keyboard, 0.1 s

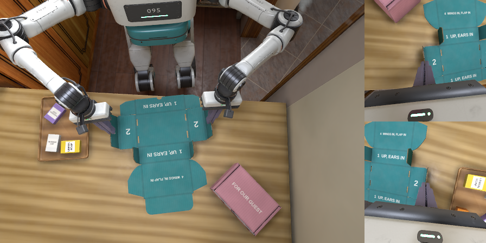R -269 909 169, 21 95 -21, -98 19 -11, 2. L 115 908 211, -15 95 -26, -98 -19 -11, 2. Base. Camera 983, 1 98 22, 100 -1 0

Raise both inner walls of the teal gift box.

R> d5 r7 w1 j2 x2 L> a5 r7 s1 l2 x2
